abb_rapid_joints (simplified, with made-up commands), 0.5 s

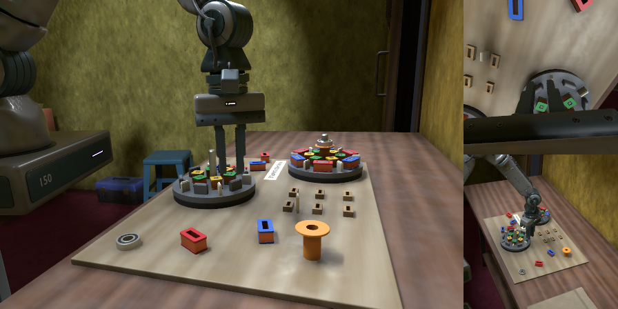R joints -6 33 -19 113 17 37 53, 520 -74 886, 0 0 -100, -97 -23 0, 19. Torso joints 517. Camera 579 -613 1042, -10 96 -25, 99 9 -5
MoveAbsJ [-5.6,32.9,-18.6,112.5,16.9,37.4,52.8], v10, fine, tool0;
g_MoveTo 18.5;
Set_torso [516.9];

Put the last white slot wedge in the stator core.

MoveAbsJ [-4.6,45.3,-21.0,91.9,20.6,46.9,64.2], v200, fine, tool0;
